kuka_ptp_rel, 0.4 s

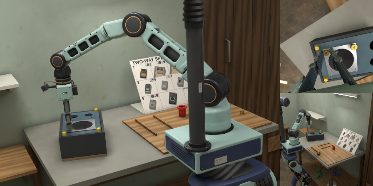R joints -35 47 15 72 -13 63 -25, 471 420 145, 1 0 -100, 97 -25 1, 26. Torso joints 355. Base. Camera -1165 812 796, 87 -39 -31, -43 -90 -7

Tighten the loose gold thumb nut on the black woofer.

PTP_REL {A1 5.49, A2 1.74, A3 9.63, A4 0.11, A5 -7.89, A6 0.95, A7 -40.84}
